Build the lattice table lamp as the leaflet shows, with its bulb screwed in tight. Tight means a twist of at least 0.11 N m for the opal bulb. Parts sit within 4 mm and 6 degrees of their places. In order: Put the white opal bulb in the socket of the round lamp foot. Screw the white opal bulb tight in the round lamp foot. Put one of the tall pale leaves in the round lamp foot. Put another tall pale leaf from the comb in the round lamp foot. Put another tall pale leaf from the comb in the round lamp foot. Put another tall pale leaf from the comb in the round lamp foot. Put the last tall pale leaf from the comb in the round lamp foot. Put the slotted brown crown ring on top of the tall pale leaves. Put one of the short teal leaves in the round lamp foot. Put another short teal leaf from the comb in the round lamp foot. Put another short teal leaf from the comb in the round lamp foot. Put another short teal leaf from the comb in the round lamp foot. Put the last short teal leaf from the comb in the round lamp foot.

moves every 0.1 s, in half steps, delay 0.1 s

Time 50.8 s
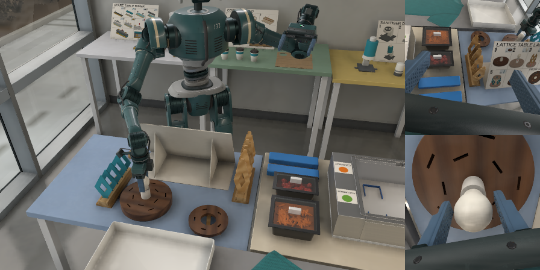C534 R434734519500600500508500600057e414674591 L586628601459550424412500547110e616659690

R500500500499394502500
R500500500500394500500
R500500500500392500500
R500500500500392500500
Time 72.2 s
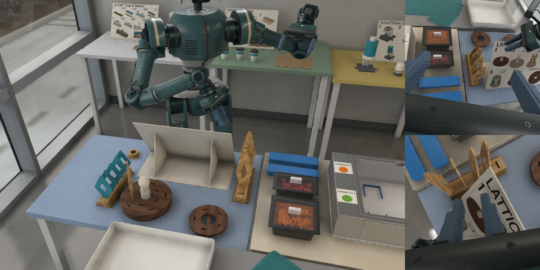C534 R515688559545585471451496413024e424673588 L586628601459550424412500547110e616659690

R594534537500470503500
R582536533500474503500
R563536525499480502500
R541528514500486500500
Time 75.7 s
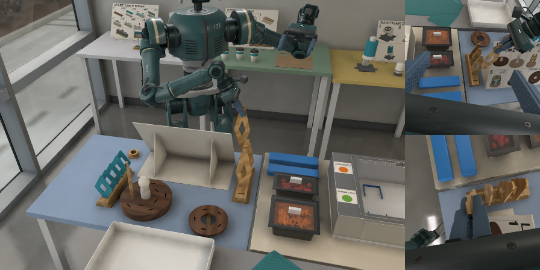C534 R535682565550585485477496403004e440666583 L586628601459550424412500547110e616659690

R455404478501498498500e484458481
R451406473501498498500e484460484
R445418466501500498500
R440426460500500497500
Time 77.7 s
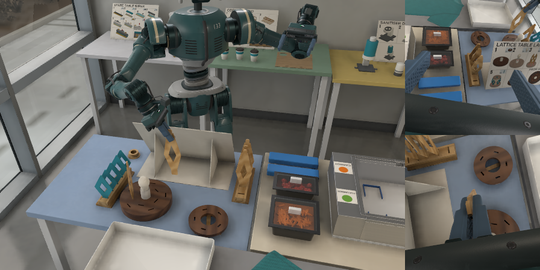C534 R464679515552585487478499403004e405658586 L586628601459550424412500547110e616659690

R418568474
R421568476500500503500
R422568479500500503500
R423566480502502504500
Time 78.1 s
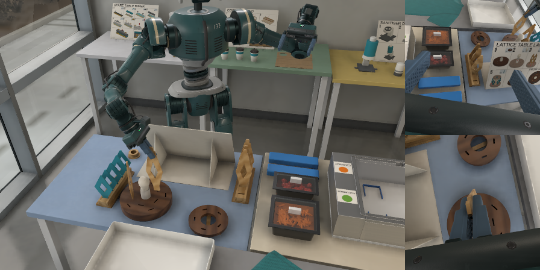C534 R447694509551585488477499403004e401660588 L586628601459550424412500547110e616659690

R437556485
R456542489
R477524494
hold
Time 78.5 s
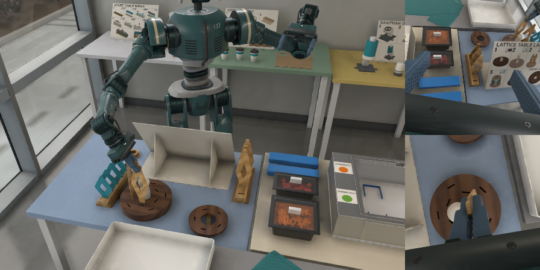C534 R434706506549586488477500403004e402660588 L586628601459550424412500547110e616659690

hold
hold
hold
R502504501
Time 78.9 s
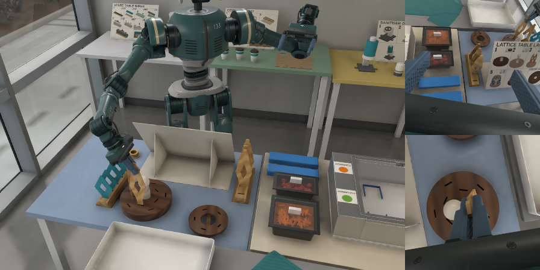C534 R433707506549586488476500403004e402660588 L586628601459550424412500547110e616659690

R503506500
R503508500
R502510501
R502512501
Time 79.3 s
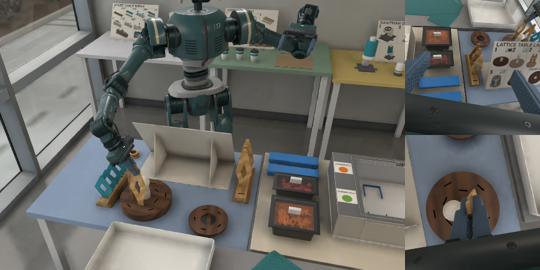C534 R433708506549586488476500403004e403660587 L586628601459550424412500547110e616659690

R500512500
R500512500
R500512500
R500512500
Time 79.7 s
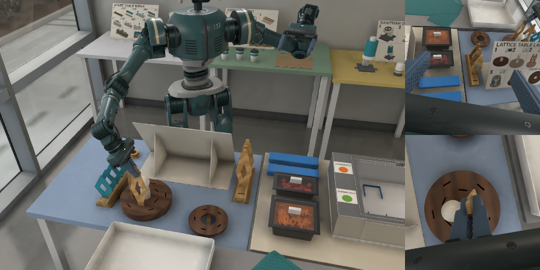C534 R433711506549586488476500403004e403661588 L586628601459550424412500547110e616659690

R500512500
R500512500
R500512500
R500512500
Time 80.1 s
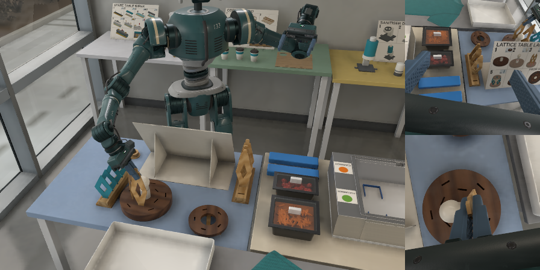C534 R433713506549586488476500403004e404661588 L586628601459550424412500547110e616659690

R500508500
R500504500
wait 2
R500504500502500501517
hold
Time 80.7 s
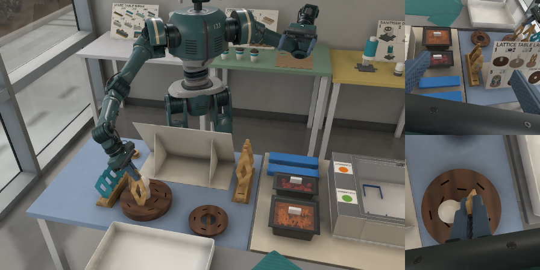C534 R433714506549586488476500403004e404662587 L586628601459550424412500547110e616659690

R500502500500500500500
hold
R498494499
R496474499
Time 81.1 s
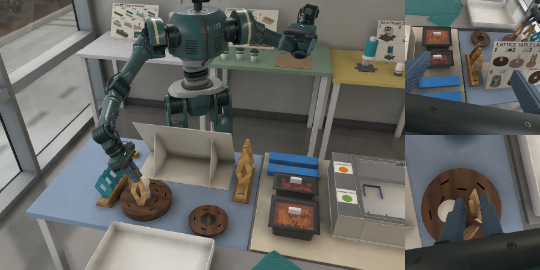C534 R433715506549586488477500403021e405662587 L586628601459550424412500547110e616659690

R492450501
R490434503500502500500
R495432504501504498500
R503440502500510497500e481496509
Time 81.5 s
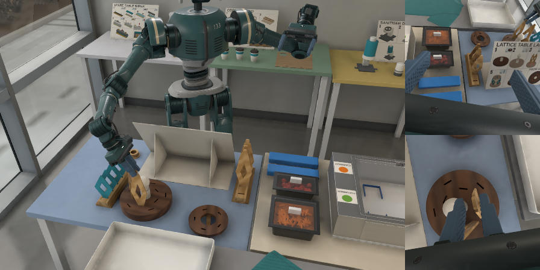C534 R432706506549586488476500403021e401659588 L586628601459550424412500547110e616659690

R514454500499516494500
R522462501497526493500
R529462501497532490500
R532460500495534489500
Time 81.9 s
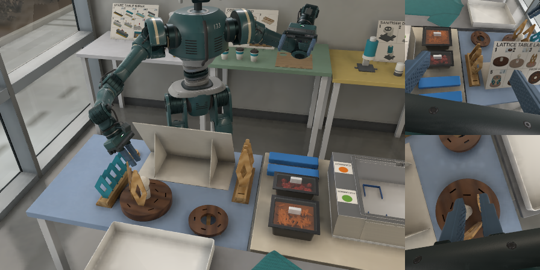C534 R434695506550585481464500407021e397659591 L586628601459550424412500547110e616659690

R532460500494534488500
R532462500493534490500
R532464500494530491500
R524470500496524492500
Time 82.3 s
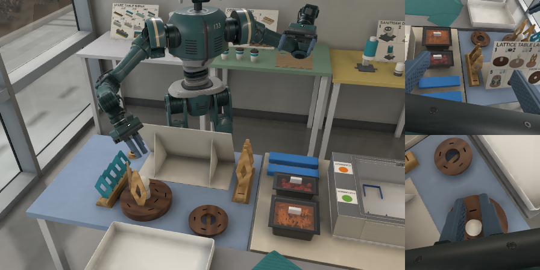C534 R441686506549580464442500419021e392662595 L586628601459550424412500547110e616659690

R516478499496518495500
R507490500500510497500
hold
hold
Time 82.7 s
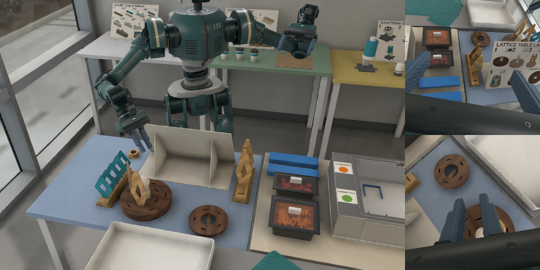C534 R444682506547577456431500428021e391662596 L586628601459550424412500547110e616659690

B500500499
B500501493
B501501483
B502502471
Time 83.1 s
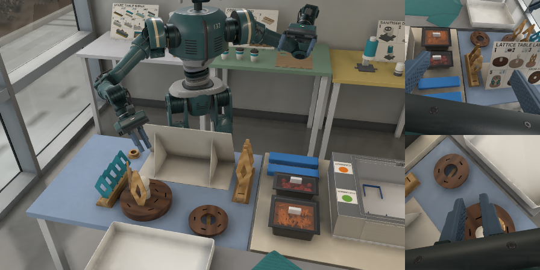C534 R442681507546577456430501429021e390662597 L585628600458550424413500549110e616659689

R498500499 B503503460
B504504450
B505505441
B505505433
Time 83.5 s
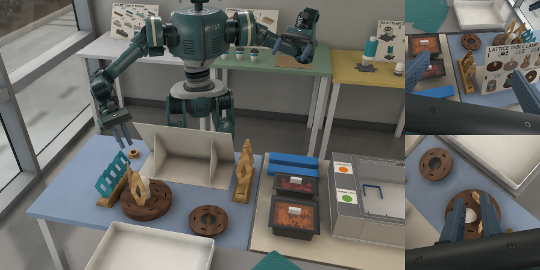C534 R422681513540577450422501438021e383662608 L576628587449550430419500559110e618659673

B506506427
B506506423
B506506422
B506506421
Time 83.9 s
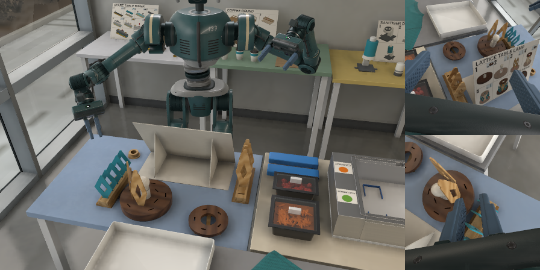C534 R390681529528577443410501457021e373662629 L556628567435550443434500575110e616659644

B506506421
B506506425
B506505429
B505505436
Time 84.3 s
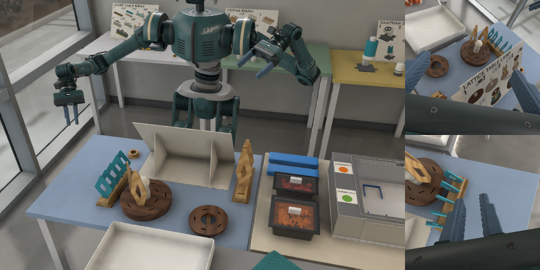C534 R361681553515577438402501478021e367662655 L531628553423550460453500588110e608659613

B504504444
B503504453
B503503463
B502502474
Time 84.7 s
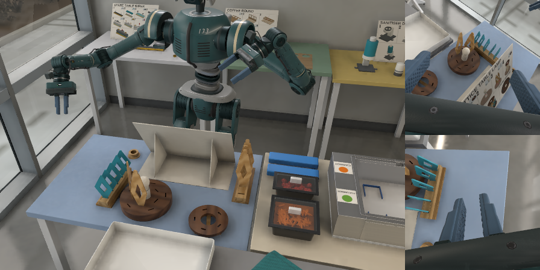C534 R345681573505577436400501494021e367662674 L513628546418550472468500595110e597659592

B501501486
hold
hold
hold
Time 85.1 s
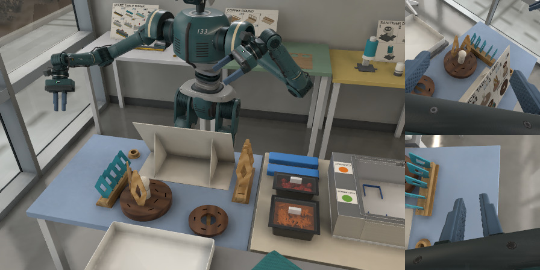C534 R342681578502577436400501498021e367662680 L508628545417550475471500596110e593659586

hold
hold
hold
L501522498501504496500
L501548496503510492500
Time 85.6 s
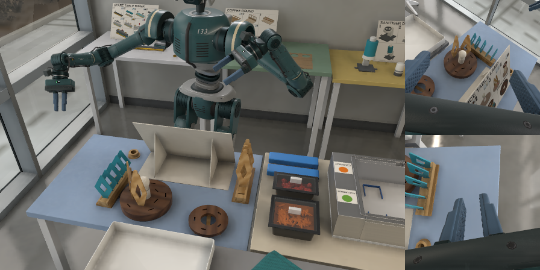C534 R342681578502577436400501497021e367662680 L509629545417550475472500596110e593659586

L489570488504516488500
L479584481504518483486
L481592479504518483500
L490598486503518485463
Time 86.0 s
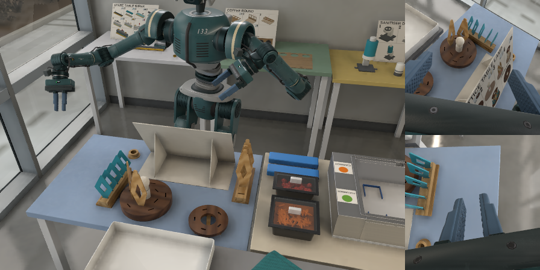C534 R342681578502577436400501498021e367662680 L506644542420559486483500599100e592662587

L505604493503518485500
L519604501502516487460
L532600510501516488465
L543594516500516490460e510532544
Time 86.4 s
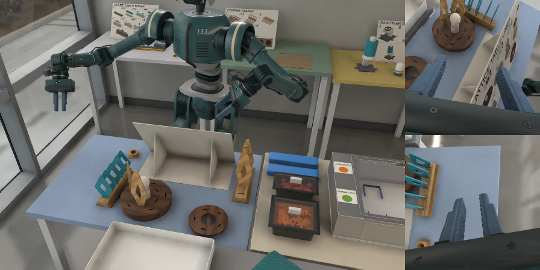C534 R342681578502577436400501497021e367662680 L507663540425566496494499600069e591667590

L554584521500516490463
L564576528501516491500
L573570532501518491500
L579562534500518490500
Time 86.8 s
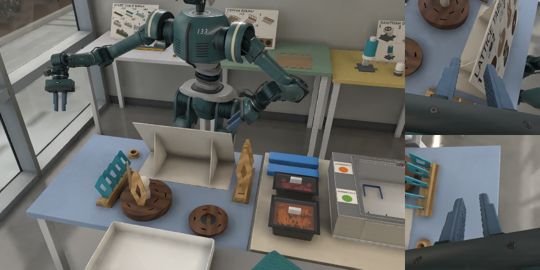C534 R342681578502577436400501497021e367662680 L518682545429571505506499600033e595673600

L579554534500518490500
L573548532500516490500
L556544525500512493500
L537536517501508496500
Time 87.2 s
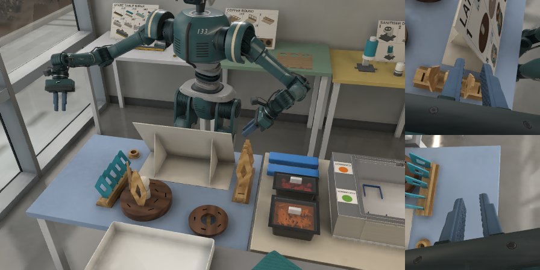C534 R342681578502577436400501497021e367662680 L534694552435575513518499598023e599674611

L517520510500504497500
hold
L500500500
hold
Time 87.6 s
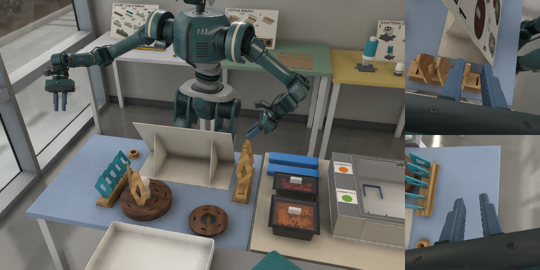C534 R342681578502577436400501498021e367662680 L539699554437576515522498598023e599675615

L498504499
L496520499503500500500
L493540500503500500497
L490552500503502500500
L487552501
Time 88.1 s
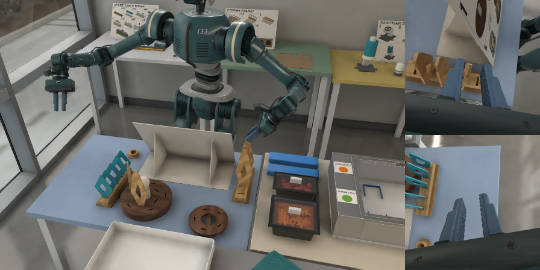C534 R342681578502577436400501498021e367662680 L538702554438576516522497598023e599675614

L489546502e487518505
L493532503
L497516500
hold
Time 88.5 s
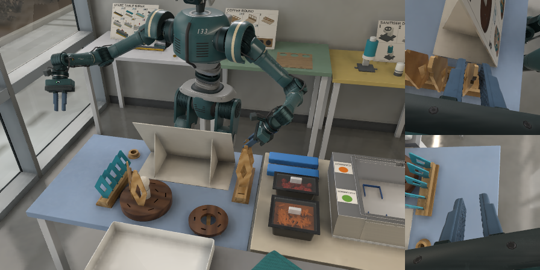C534 R342681578502577436400501498021e367662680 L536713554438576517523496597020e596679615

hold
L500500500500500500480
hold
hold
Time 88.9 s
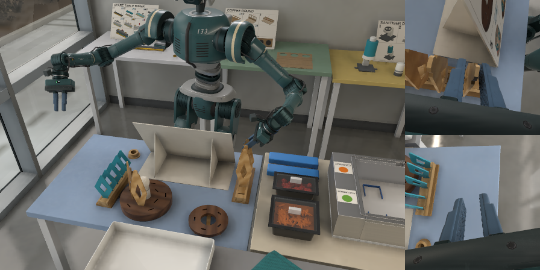C534 R342681578502577436400501498021e367662680 L536714554438576517523496597015e596679615

hold
hold
hold
L500474500
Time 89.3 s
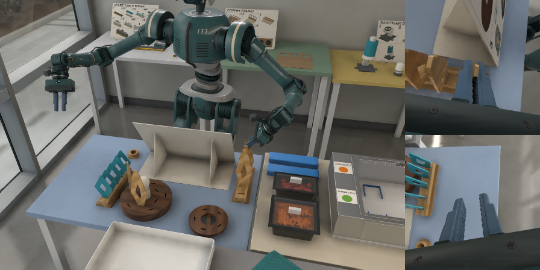C534 R342681578502577436400501497021e367662680 L536714554438576517523496597004e596679615

L500446503
L502430511500498503500
L502424521503498507500
L499414533504498512500
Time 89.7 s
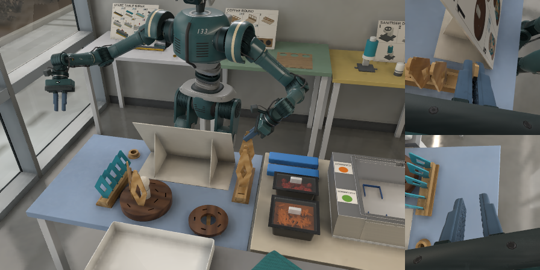C534 R342681578502577436400501497021e367662680 L536702556437576517522497598004e598676615

L494402540503496517500
L485396538502494518500e508494516
L473394535503494520500e514482505
L455396525505494521500e509484487
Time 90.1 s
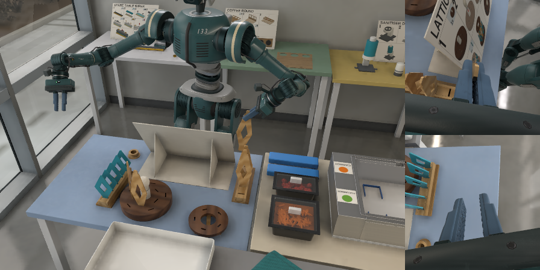C534 R342681578502577436400501497021e367662680 L534682564428568515518498598004e600675619

L441402515504494522500e501490471
L426410501503494524500e496488458
L418420491502492521500e489488446
L409430483502492521500e488482438
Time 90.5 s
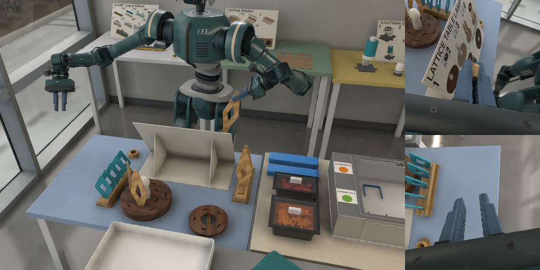C534 R342681578502577436400501498021e367662680 L523664566419557514515498599004e601672613

L404442476502492518500e492470435
L399450470501490516500e494452432
L400460468500490514500e494440432
L407474469497490510500e491440437
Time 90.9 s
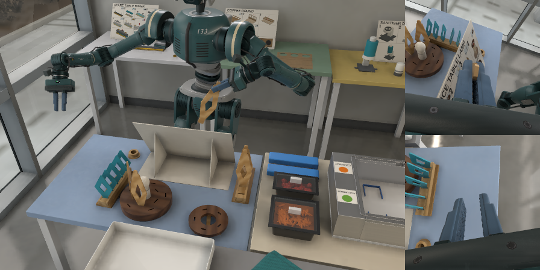C534 R342681578502577436400501498021e367662680 L500649561411545509509497600004e599664599

L418486467498488506500e475462441
L417496461499488502500e450496435
L410510458498486499500e426522431
L402526455499486494500e412534433
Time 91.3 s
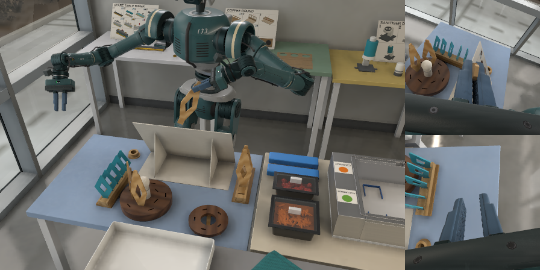C534 R342681578502577436400501498021e367662680 L482647555410543503502498600004e593657585

L404544456500484490500e408534443
L410558458499482487500
L418568460499482484500
L423576460500484483500
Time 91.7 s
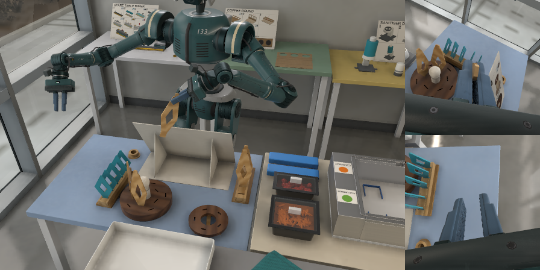C534 R342681578502577436400501498021e367662680 L462656546413549493491498600004e575663573

L426582463501484481500
L429586465501482481500
L435586467501482481500
L437590468504484481500
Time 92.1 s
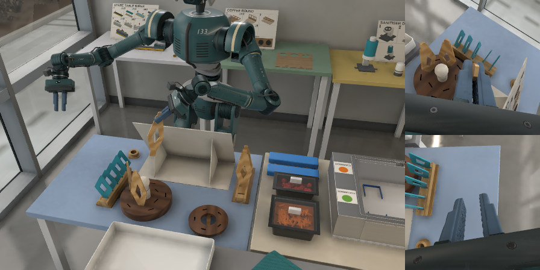C534 R342681578502577436400501498021e367662680 L447673538422560484479498598004e558669569

L437592468504484481500
L439592469503484482500
L443590470503484482500
L450584474503486482500
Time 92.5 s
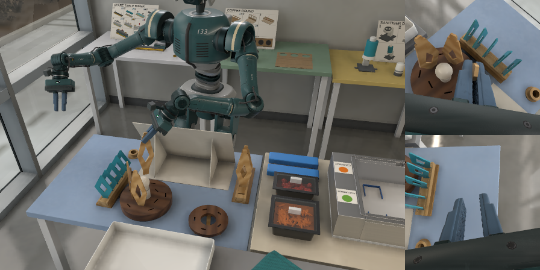C534 R342681578502577436400501498021e367662680 L435690533431569479469498595004e542672568

L462570481502490487500
L475548487501494491500
L489524495
L498506499498498499500
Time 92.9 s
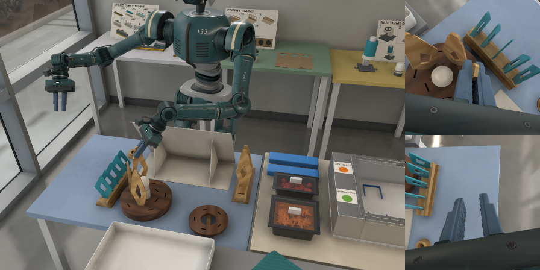C534 R342681578502577436400501498021e367662680 L426704528440576476462499592004e529673569

hold
hold
L499502502
L499506504
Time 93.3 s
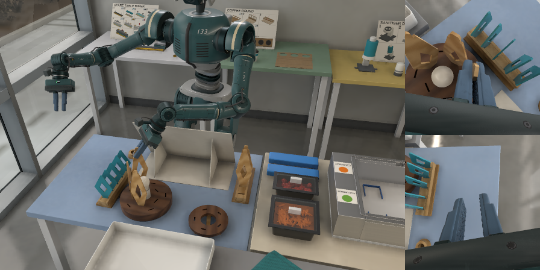C534 R342681578502577436400501497021e367662680 L426705528441576475461500592004e529674570

L500508507500502500500
L499510504
L499510502
L499512502
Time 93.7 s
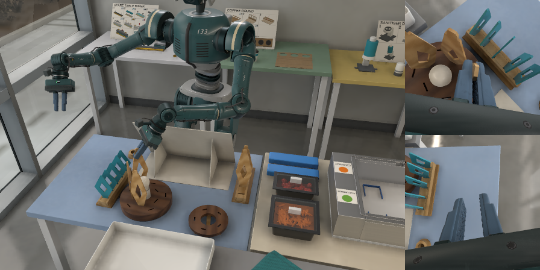C534 R342681578502577436400501497021e367662680 L426706529440576475461500592004e529674570

L500512500
L500512500
L500512500
L500512500
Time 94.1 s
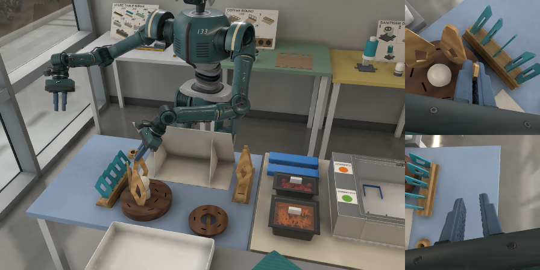C534 R342681578502577436400501497021e367662680 L426709529440576475461500592004e529675571

L500512500
L500512500
L500512500
L500512500
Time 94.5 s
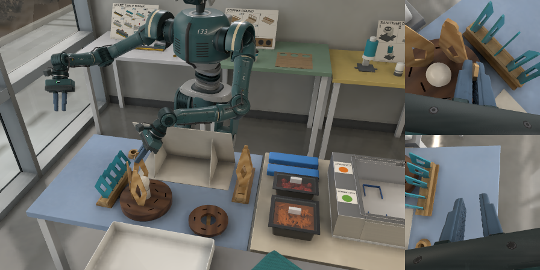C534 R342681578502577436400501497021e367662680 L426711529440576475461500592004e529676571

L500510500
L500506500
hold
hold
L500500500
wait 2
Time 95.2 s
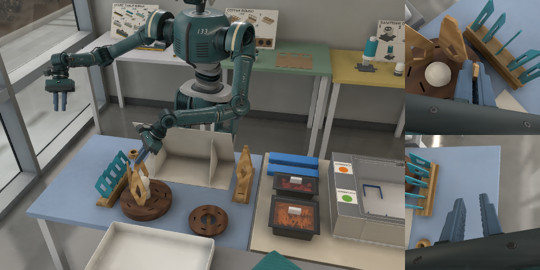C534 R342681578502577436400501498021e367662680 L426713529440576475462500592004e529676572

hold
L500500500500500500517
hold
hold
hold
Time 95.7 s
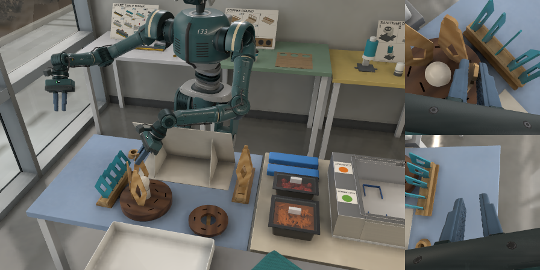C534 R342681578502577436400501497021e367662680 L426713529440576475461500592012e529676572

hold
hold
hold
hold
L498500499e491516513
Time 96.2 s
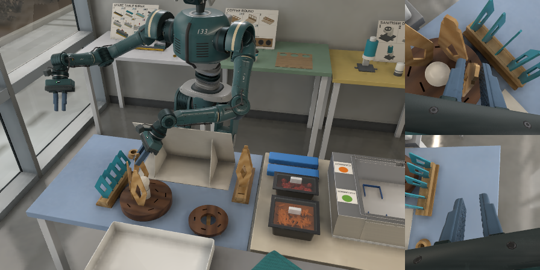C534 R342681578502577436400501497021e367662680 L426713529440576475462500592021e529676572

Le484528526
Le481532531
Le480530532
Le479530534
